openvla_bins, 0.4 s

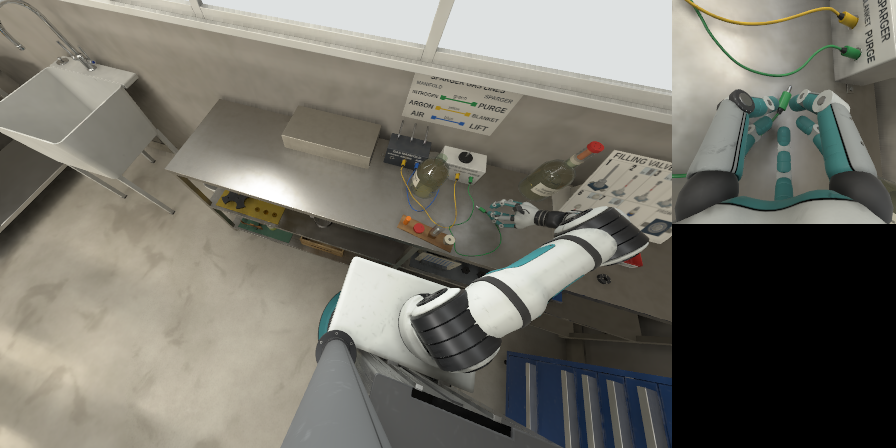R 683 -54 964, -48 -20 86, 85 -35 39, 32, tips 0 -24 147, 23 -8 146, 15 20 147, -14 20 147, -23 -7 146. Base. Camera 909, 0 -40 -92

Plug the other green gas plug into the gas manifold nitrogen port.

119 123 145 128 127 126 51 128 129 128 128 128 128 128 127 128 128 128 128 128 128 128 128 128 128
